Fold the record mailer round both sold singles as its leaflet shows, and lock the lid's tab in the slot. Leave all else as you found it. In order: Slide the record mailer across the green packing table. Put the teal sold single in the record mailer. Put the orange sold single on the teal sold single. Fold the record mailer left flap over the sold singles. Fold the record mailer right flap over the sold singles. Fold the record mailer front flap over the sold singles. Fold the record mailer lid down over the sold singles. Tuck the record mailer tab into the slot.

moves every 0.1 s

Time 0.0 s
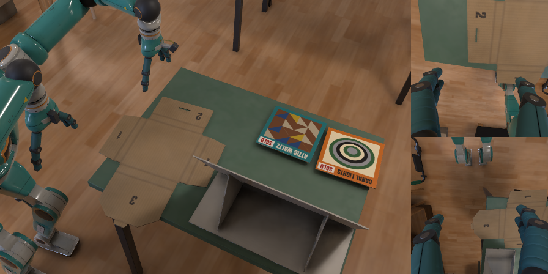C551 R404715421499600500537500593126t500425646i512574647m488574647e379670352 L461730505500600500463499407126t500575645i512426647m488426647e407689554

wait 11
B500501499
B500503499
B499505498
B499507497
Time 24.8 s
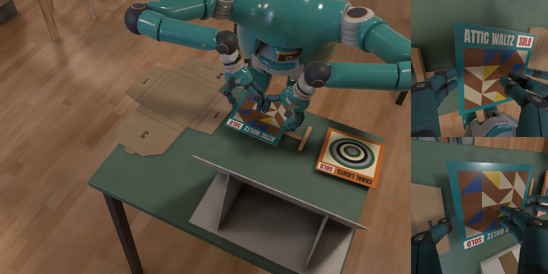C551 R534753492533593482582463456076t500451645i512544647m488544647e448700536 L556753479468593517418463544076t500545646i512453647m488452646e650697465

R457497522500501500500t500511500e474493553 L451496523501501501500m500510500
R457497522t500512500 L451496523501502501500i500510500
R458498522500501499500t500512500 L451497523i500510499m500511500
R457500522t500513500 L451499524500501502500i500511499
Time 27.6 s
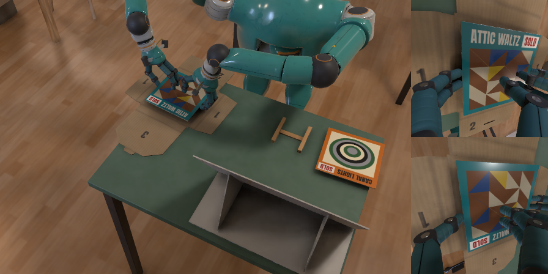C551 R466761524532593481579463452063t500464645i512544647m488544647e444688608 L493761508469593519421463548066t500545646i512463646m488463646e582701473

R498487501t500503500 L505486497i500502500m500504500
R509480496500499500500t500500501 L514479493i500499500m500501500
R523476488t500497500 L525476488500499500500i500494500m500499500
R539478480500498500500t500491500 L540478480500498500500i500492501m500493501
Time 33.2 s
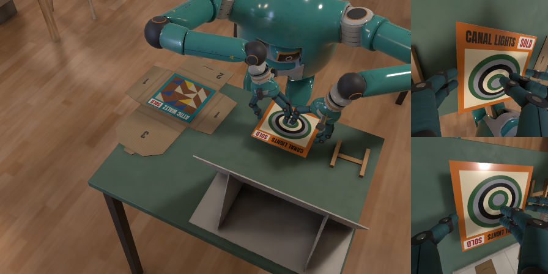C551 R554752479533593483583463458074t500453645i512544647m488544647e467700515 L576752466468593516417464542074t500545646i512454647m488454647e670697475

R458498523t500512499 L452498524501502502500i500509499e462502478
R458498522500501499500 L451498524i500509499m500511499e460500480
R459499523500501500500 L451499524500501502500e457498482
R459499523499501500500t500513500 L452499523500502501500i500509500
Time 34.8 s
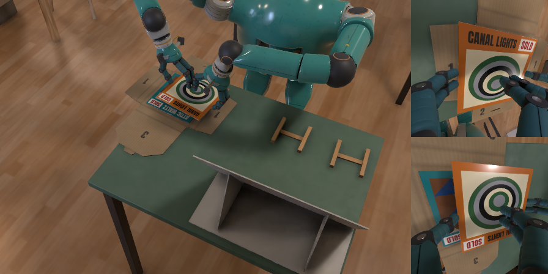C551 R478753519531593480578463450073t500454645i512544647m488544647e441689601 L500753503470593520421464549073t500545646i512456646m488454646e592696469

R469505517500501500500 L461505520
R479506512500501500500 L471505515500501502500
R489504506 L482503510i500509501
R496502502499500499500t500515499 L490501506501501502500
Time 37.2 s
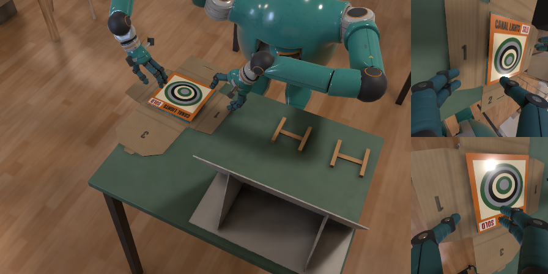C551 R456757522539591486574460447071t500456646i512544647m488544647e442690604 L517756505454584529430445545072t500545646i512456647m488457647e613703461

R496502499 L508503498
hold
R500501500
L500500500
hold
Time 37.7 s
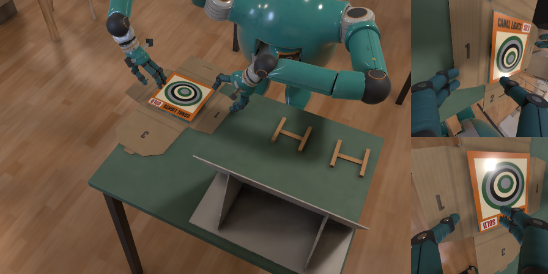C551 R455758522539591486574460447072t500455646i512544647m488544647e442690604 L518756504453583530431444546072t500545646i512456647m488456647e616704461

R500501500 L501500500501500500500
R500507499 L505500497504500501500
R501514498 L508500494506499503500
R501516498 L506505494507499504500
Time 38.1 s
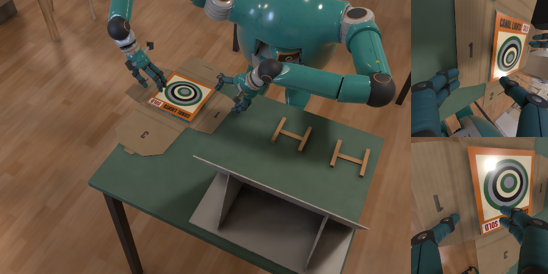C551 R456761521539591486574460447072t500455646i512544647m488544647e441690603 L520756503451580535432440542072t500545646i512456647m488456647e620707460

R500514500 L500509498507500503500
R500509501 L490507506505500502500
R501502500501500500500t500499500 L482503512
R503489497506499505500t500498500 L487501509
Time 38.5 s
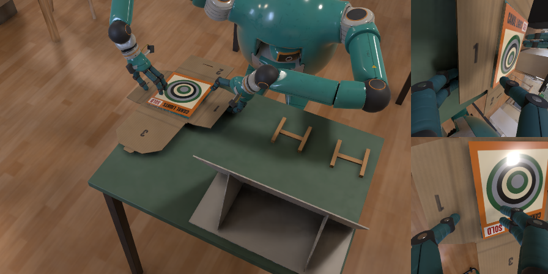C551 R456764521538592488575462446072t500456646i512544647m488544647e441691602 L515759506449576540433436538073t500545646i512456647m488456647e618712460

R508480492511498510500 L495500503
R518483482514497512500 L500500500500500500500
R525494476514497513500
R523506478514497513500t500501500 L500500499
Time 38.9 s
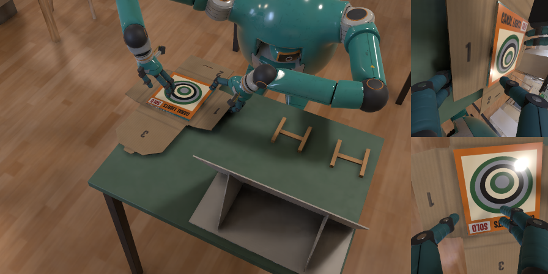C551 R464759514520598508582487445073t500454646i512544647m488544647e437695586 L515759506449576540433436538073t500545646i512456647m488456647e616712460

R516514485513498512500e496514449
R508516492508499507500e499508470
R503514498 L499496501
R500510501 L494481504
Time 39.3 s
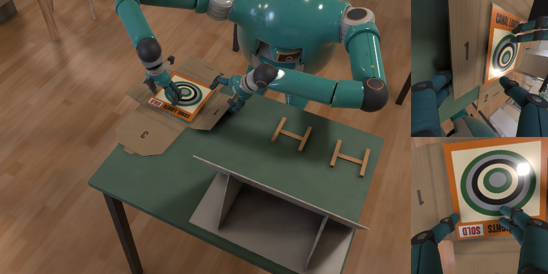C551 R467763511512598517584499445072t500455646i512544647m488543645e436699572 L515757506449576540433436538073t500545646i512455647m488454647e616712460

L487466508
R499508501501500501500m500502502 L479465513e476476506
R499507501 L472472517m500503500
Rm500503502 L468484520i500503499m500504500
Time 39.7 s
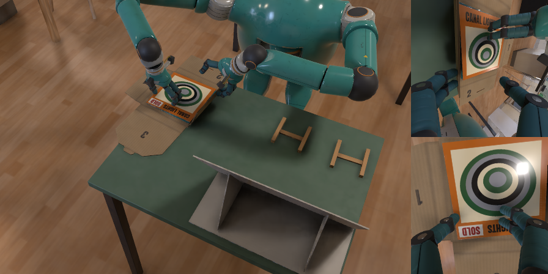C551 R467763511512598515584498445072t500455646i512544647m488543645e436698573 L505744513449577540433436538075t500545646i512453647m488453647e607703462

Rm500503502 L466493521
Rm500503503 L466503520498500498500m500505500
Rm500504503 L469512519497500495500i500504500
L475519516496500494500m500505500
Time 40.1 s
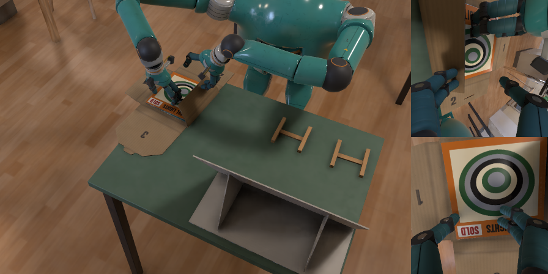C551 R467763511512598515584498445070t500455646i512544647m488540646e436698573 L492746521454580537430441540074t500545646i512453646m488455647e590701469

R498507501502500500500m500507502 L481523512496500494500
R493499504499501495500m500508502 L487524507495501493500i500506500m500501500
R487490507495503490500m500509502 L492524504495501493500m500498500
R477484512491504488500m500503500 L497522501496500494500
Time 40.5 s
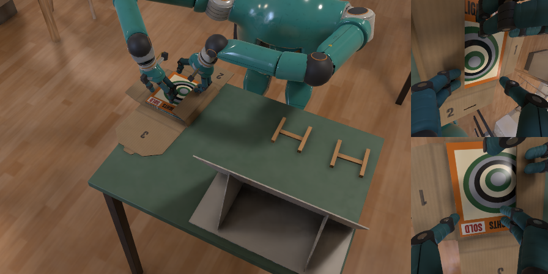C551 R463761513523597510582487444074t500455646i512544647m488548648e436697579 L487756524463587532425452545069t500545646i512460646m488458647e579701475

R470484515490503488500m500498499 L501517499497500496500i500499501
R465488517490503487500m500496498 L502511498i500498501m500496500
R463494518491503487500 Li500495502
R462498518490503487500 Li500493502m500492501
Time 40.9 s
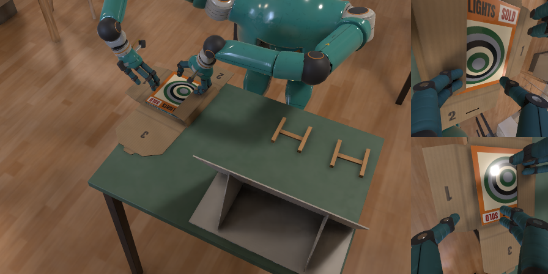C551 R448756520541591494574463444072t500455646i512544647m488544646e439692595 L488758524465589530424455546066t500545646i512463646m488461646e577701477

R464501517490503487500 Li500491502m500491501
R471504514491503488500 L501506499i500490501m500490500
R478505510492503489500 Li500488501m500489500
R487504505495502493500 Li500487501m500488500
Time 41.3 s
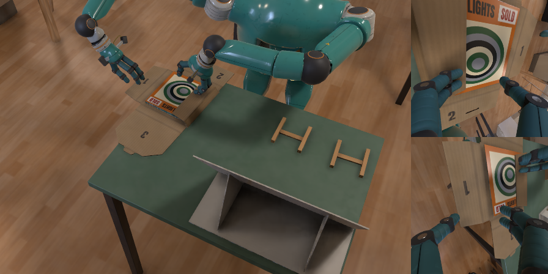C551 R437757525556581481563444447072t500455646i512544647m488544646e440691600 L488758524465589529424455546067t500545646i512462646m488460646e577701477

R494502502498501497500 Li500486501m500488500
Li500485500m500487500
R500501500 Li500484500m500487500
Li500483500m500486500
R500501500500500500500 Li500482500m500486500
Li500482500m500486500
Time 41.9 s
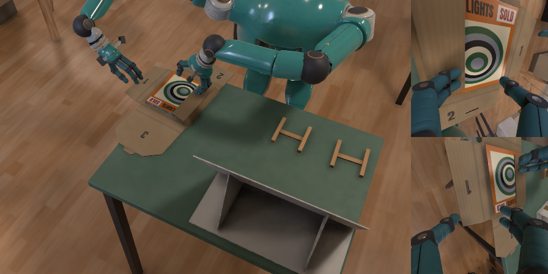C551 R436758526557580480562442447072t500455646i512544647m488544646e440691600 L487758524465589530424454546069t500545646i512460646m488458646e577701477

R499502499499500498500t500496500i500504500m500504500 Lt500496500i500497501m500498501
R495511497495501492500t500487500i500512500m500512500 L505509497499500499500t500488500i500510501m500510501
R493519495491503486500t500487500i500513500m500513500 L506511497498500499500t500488500i500511501m500512501
R504513489493502490500 L505511498498500500500t500488500i500512500m500512500
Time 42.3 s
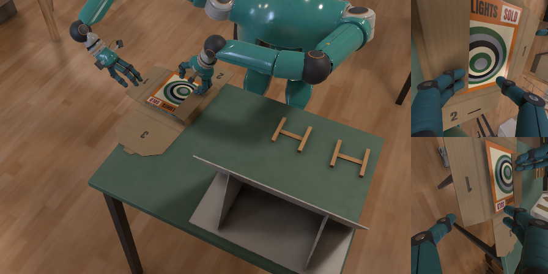C551 R435762524565571473554432450091t500445646i512553647m488553647e439693597 L489759523466590528423456547051t500536646i512470647m488468646e577701477

R518500484497501497500m500504500 L505510498498500501500t500488500i500505500m500511500
R517483488 L505509498498500501500t500489500i500504501m500504501
R509470495 L505508498497500501500t500494500i500502501m500503501e503496498
R509464494501500501500 L503508499497500500500t500497499e501495500
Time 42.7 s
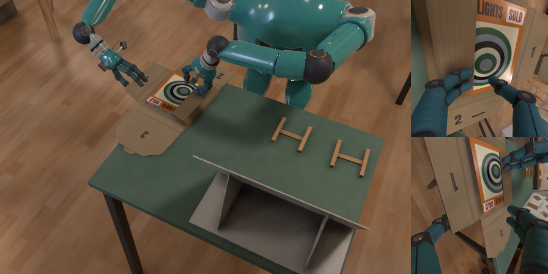C551 R441756520566569471552429451100t500440645i512557647m488557647e439692598 L491761523464590524424457549026t500524646i512481645m488481645e578699476

R515465490503499502500e502498505 L501508500498500500500t500492498i500504500m500504500
R524470484507498503500 L500507501498501501500t500499500i500496502m500496502
R530478479510498504500t500503500 L499506502497501501500i500494502m500494502
R535488476512498505500 L499505502497500500500i500491503m500491504
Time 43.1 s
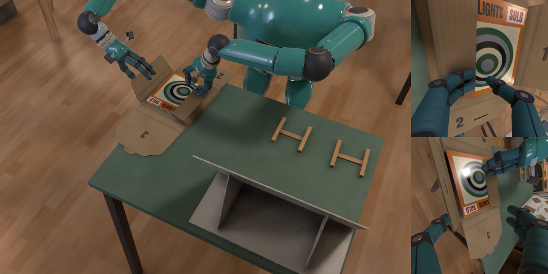C551 R450743514563574479556437447101t500439645i512557647m488557647e439692597 L491761523464591520424459551020t500521645i512484645m488485644e578698477

R538498475514497505500t500504500 L500505501497499500500t500501500i500491502m500490503
R537509476516496507500t500504501 L500506500497500501500i500491502m500490503
R534518479517495509500t500504501 L501506500497500501500i500491502m500489503
R527523484517493510500t500504501 L501507500497500500500i500491502m500489504
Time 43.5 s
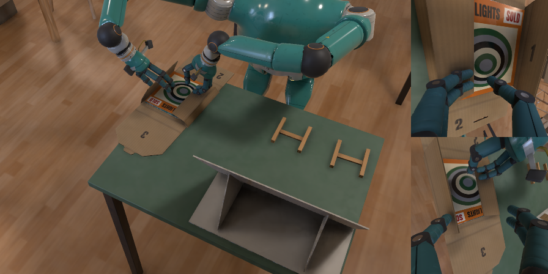C551 R466746505555584501566457438099t500441645i512557647m488557647e436696580 L490761523463592515424461553024t500522645i512481646m488483645e577695478

R521526489516493511500e501509455 L501507500497500500500m500488504
R514528495514493513500 L502507499497500500500
R507527500511492514500 L503508498497500501500i500492502m500487504
R503525503508493512500 L503508498497500500500
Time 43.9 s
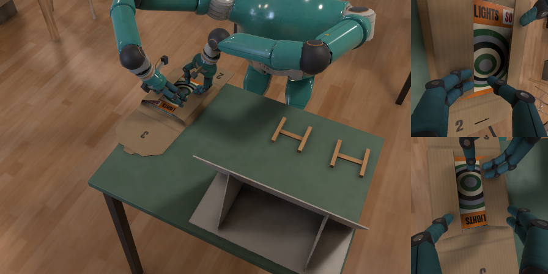C551 R472756502536590524579485440096t500444646i512557647m488557647e437700562 L491761523463592511425463555024t500522645i512479646m488483645e576694479

R500522504506496508500 L503508498498499500500m500485504
R498516503504498504500t500498500 L503507498498499500500m500483505
R498509502t500497500 Lm500482505
R498507502500500500500t500495500 Lm500481505
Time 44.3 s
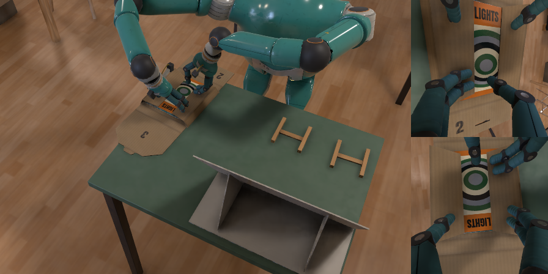C551 R472761503526591531582496443094t500446646i512557647m488557647e438701557 L491761523462592509425464555024t500522645i512479646m488484645e576693480

Rt500494500 Li500492502m500480505
Rt500493500 Lm500479505
Rt500492500 Lm500478505
Rt500491500 Lt500504500i500488502m500473504
Rt500491499 L503503497498500496500t500513500i500478501m500462501
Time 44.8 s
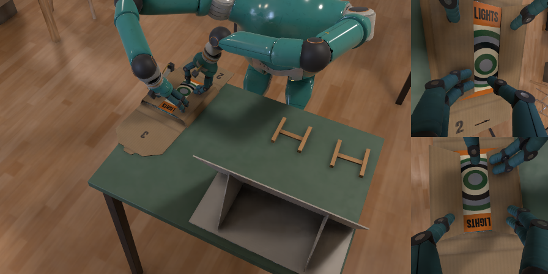C551 R472761503525592531582497444094t500446646i512557647m488557647e438701557 L491761523462592509425464555025t500523645i512478647m488483646e576693480

Rt500490499m500501500 L505497497496499493500t500520500i500467499m500452499
L508493496495499492500t500525500i500457496m500444494
Rt500489498 L512493494495499492500t500522500i500459493m500441488
Rt500489498 L516497492495499492500i500476495m500449486
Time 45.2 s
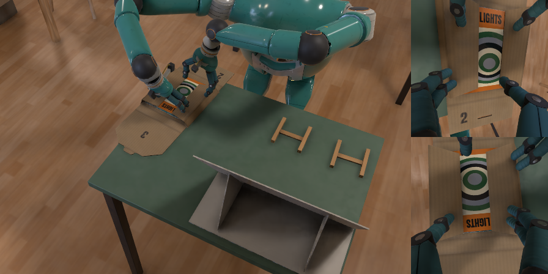C551 R472761503525592531582497444096t500444646i512557647m488557647e438701557 L494757522472596502421475556094t500548646i512437645m488438645e574688483

Rt500489498 L516500492495499493500i500503501m500484495
Rt500490498 L513502495495499493500i500515504m500520506
L508507497496499493500i500516504m500530510e494496507
L503514498t500501500m500524507e493500506
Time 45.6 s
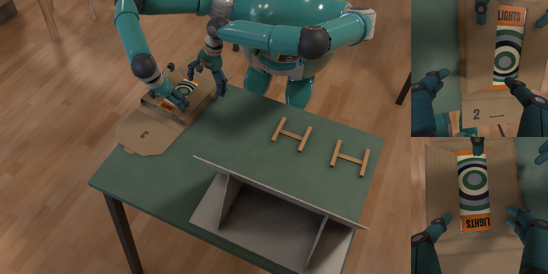C551 R472761503526591531582496443101t500440645i512557647m488557646e438701558 L500758520482598495418488556101t500555645i512441646m488433644e573685485

L500519500499500498500m500513503e495506502
L500515500
Rt500495500 L499507500
Rt500496500 L499503500
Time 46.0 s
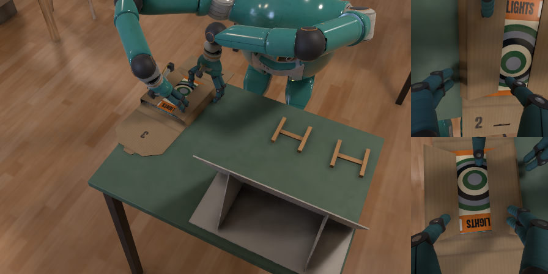C551 R472761503526591531582496443102t500438645i512557647m488558646e438701558 L500764520484598494418490556093t500555646i512445647m488445647e572687485

Rt500497500
hold
Rt500498500
R498506502t500499500 Lt500498500i500504500m500504500
R498502502m500500501 L500501499501500501500t500490500i500512500m500512500
R498498502t500499500 L501501498m500512500
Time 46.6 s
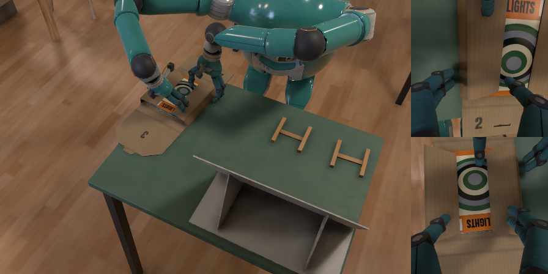C551 R472761503526591531582496443102t500439645i512557647m488558646e438701558 L500764519483598494418489556087t500553646i512449647m488448646e572687485

R498498502t500500501 L502501498501500502500t500491500i500512500m500513500
R498500502t500501500i500499500 L503500498501500502500t500501500i500512500m500512500
Rt500506501i500496501m500495501 L503501498501500502500t500507500i500512500m500512500
Rt500510501i500493501m500491501 L503501497501501502500i500512500m500512500
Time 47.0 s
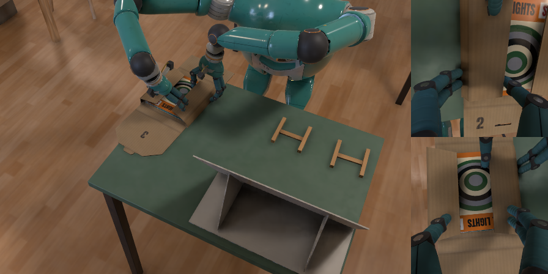C551 R472759503526591531582496443101t500440646i512557647m488560647e438701558 L501764519481598496418486556070t500550646i512464647m488463646e574687483

R499502501t500514501i500490501m500488501 L503500497502501502500i500512500m500499500
Rt500511501m500490501 L503500498i500512500m500497500
Rt500505500i500498500m500493500 L502501499501500501500t500488500i500502499m500503500
R498504502t500499500i500503500m500496500 L502501499i500500499m500506500
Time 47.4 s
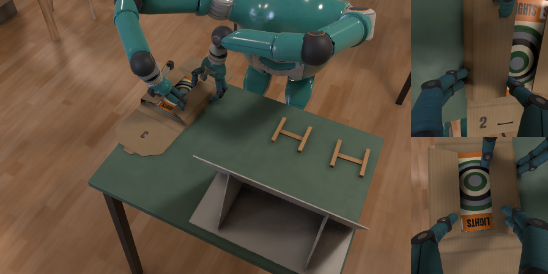C551 R472759503526591531582495444083t500451647i512548648m488555647e438701558 L503764518479598498419484556071t500556645i512471647m488464646e577688481

R498508502t500496499i500505499m500498500 L502501499501500501500
R498512501t500494499i500505499m500498500 L502501498t500489500i500505498
R498512501t500494499i500504499m500499500 Lt500489500i500506499m500505499
Rt500495500i500503500
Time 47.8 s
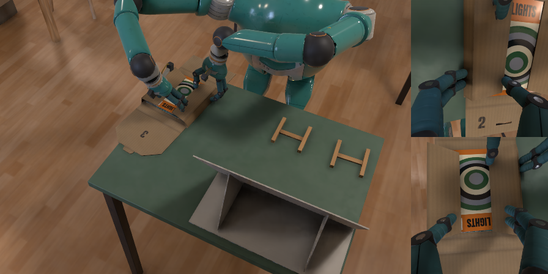C551 R472761503527591531582495444088t500449646i512553647m488554646e438701558 L503764518478598498419483556058t500546645i512472646m488469646e578688480

Rt500495500i500503500m500502500 Lt500494500i500504500m500505500
Rt500495500 Li500504500m500504500
Lm500504500
Rt500495500i500501500
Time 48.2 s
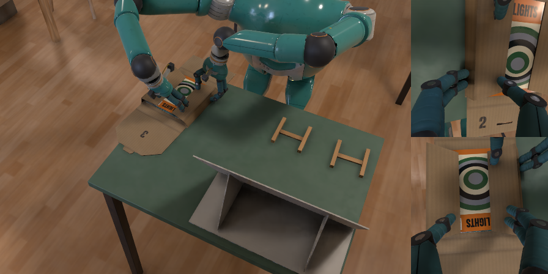C551 R472761503526591531582496444090t500447646i512556647m488554646e438701558 L504764517478598498419483556051t500540645i512474646m488471646e578688480

R498506502500502499500 L499499501500501501500t500502500i500497500m500497500
L498498502500502501500t500507500i500485501m500486501
R499506503m500503500 L496499503500502500500t500510500i500477500m500479500
L494501504499501498500t500509500i500479500m500482500
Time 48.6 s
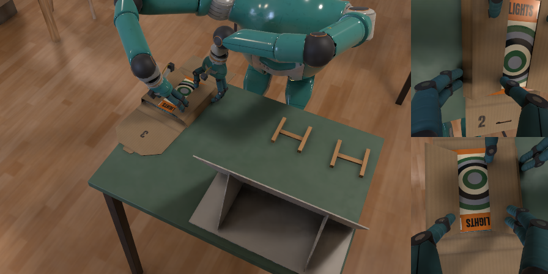C551 R472761503526592530582496443091t500447646i512556647m488554646e438701558 L503764518478597499420483558072t500548646i512458647m488458647e577688480

R499505503501501499500 L493502504498500496500m500488499
R499504503 L493503504497499495500m500491500
R499500503 L495502502497499496500i500498500m500493500
R499497503 L498502501498499498500m500494500
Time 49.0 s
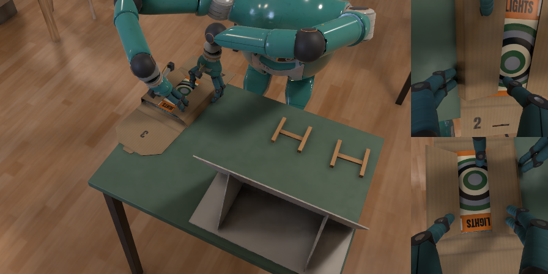C551 R472760504527591531581496442094t500445646i512556647m488556646e438701558 L500764520484599495419490558085t500551645i512450647m488449647e572688485

R499498502
Lm500497500
Ri500501500 L500501499500500500500m500498500
hold
Lt500496500i500504500m500503500
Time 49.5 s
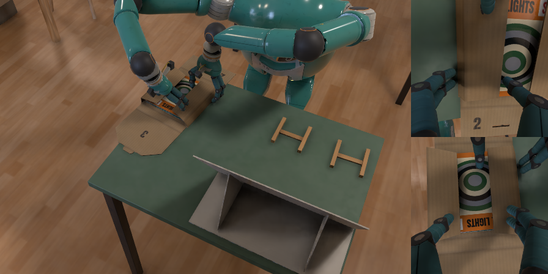C551 R472759504527591531581495442096t500444646i512557647m488558646e438701559 L500764520484599494419491557085t500551645i512450647m488448646e571688486

L502501499501500501500t500489500i500512500m500512500
R498502502 L503501498501500502500t500489500m500512500
L504501498502501503500t500492500i500512500m500513500
L504501498t500507500i500512500m500512500
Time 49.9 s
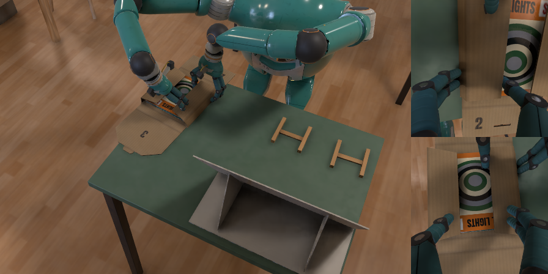C551 R472759504527591531581495442097t500444646i512557647m488559646e438701559 L501764519482598496419488558067t500543646i512461647m488457646e574688484

L504501497501500502500i500508500m500512500
L504501497501500502500t500502500i500500499m500500501
L503501498502500502500t500485499i500504499m500504500
L502501498502500502500t500469496i500515497m500510499
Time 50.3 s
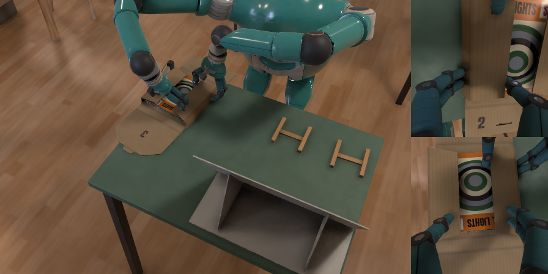C551 R472759504527591530581495442098t500444646i512557647m488560646e438701559 L503764518480598497420485558068t500549646i512466646m488464646e576688481

L503501498t500462492i500522494m500517496
R498504501 L503502498501500501500t500468493i500521495m500518496
R498509501 L502502498t500468492i500527493m500524494
R497514502t500502500i500499500m500488503 L501502499501501501500t500473493i500529492m500524494
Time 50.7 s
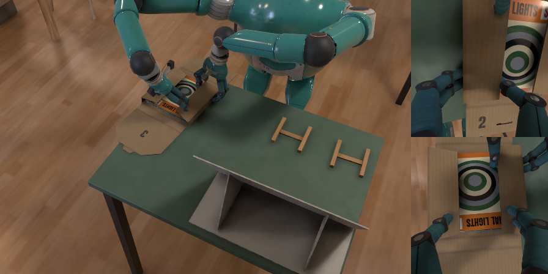C551 R473759503528591530581494442104t500442646i512557647m488569644e438701559 L504764517479598498420484557052t500535644i512466646m488466646e578688480

R496513502t500504500i500497500m500485503 Lt500476494i500530492
Rt500506500i500496500m500482504 Lm500520495
R497508503502501502500t500508501i500493501m500479505
R496508503t500511501i500490501m500476505
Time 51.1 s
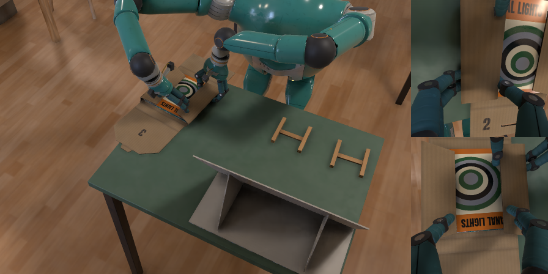C551 R473761503529591529582492443099t500447646i512556647m488571643e437701559 L504765517478598499420483558047t500533644i512469646m488470645e578688480

Rt500511501i500489501m500475505
Rm500476504 Li500526492m500517496
Rt500503500i500493500m500478503
Rt500496500i500498500m500482503
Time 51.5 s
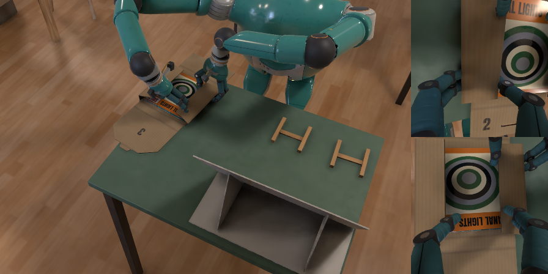C551 R473760503529591528581492443084t500458647i512550647m488567644e437701559 L504765517478598499420482558047t500534644i512470646m488471645e578689479

Rt500484499i500507499m500490502
Ri500509499m500488503
Ri500509499m500486503
Rm500482504
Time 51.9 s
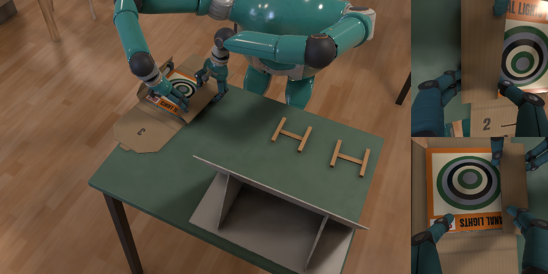C551 R473761503529591528582492443104t500443646i512558646m488569643e437701560 L504765517478597499420482558047t500534644i512470646m488471645e578689479

Ri500501500m500479504
Ri500498501m500477505
Rm500475505
R497505503501504499500i500498500m500473505
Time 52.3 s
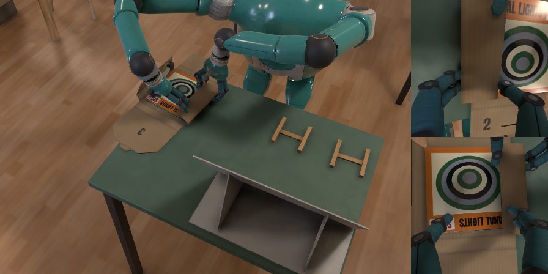C551 R473761503530591528581491442104t500442646i512558647m488567644e437701560 L504765517478597499420482558047t500534644i512470646m488471645e578689479

R497502503497508494500m500471505
R497502503495509490500m500472503
R497504503494509489500m500477501
R497504502495506492500
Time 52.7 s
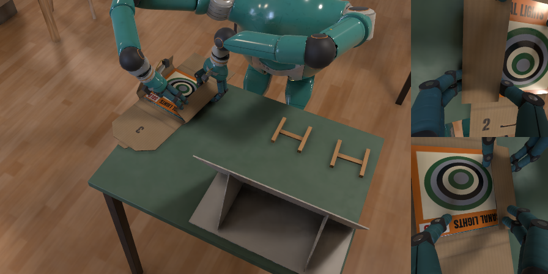C551 R473759503546588515571474435095t500441645i512557647m488549648e436701568 L504765518478597499421482558044t500532644i512471646m488472646e578689479

Rm500488500
Rm500491500
Rm500493500
Rt500502500m500495500 Lt500483496i500521493m500514496
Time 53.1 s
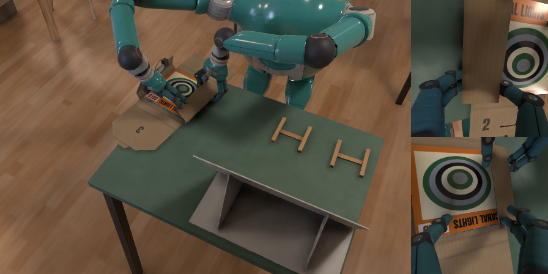C551 R473759503547587514571473435095t500441645i512557647m488549648e436701569 L504765518478598499420482558043t500531643i512471646m488472646e578689480

Rm500497500 L498499503499502499500t500493499i500509498m500506499
Rm500498500 L495498507498504498500t500501500i500499500m500499500
Rt500502501m500501500 L493497509498504497500t500502500i500499500m500498500
Rm500502500 L492496508498502497500t500503500i500499499m500499499
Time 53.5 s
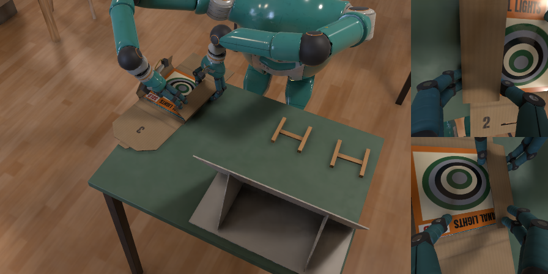C551 R473760503546587514571473435095t500441645i512557647m488549647e436701569 L502764520481598498422487561051t500534644i512466647m488467646e575688482

Rm500504500 L493493505498500498500t500503500i500499499m500499499
Rm500504500 L494489503t500511501i500491500m500490500
Rm500504500 L495481501504501503500t500514501i500489500m500488500
Rm500504499 L495474498509502507500t500511501i500489500m500488500
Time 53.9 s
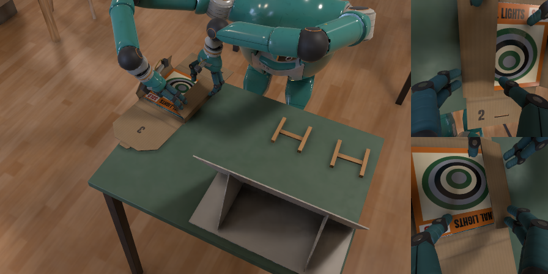C551 R473760503546588515571474435097t500442645i512557647m488554647e436701569 L500757521479598500423483561072t500545645i512457647m488457646e574687484

Rm500504499 L489474503511502509500t500503501i500495500m500494500
Rm500504499 L481478513510501510500t500498501i500499500m500499500
L477487516509501509500i500502500m500502500
Rt500502501m500502500 L478498512510501507500e495513499
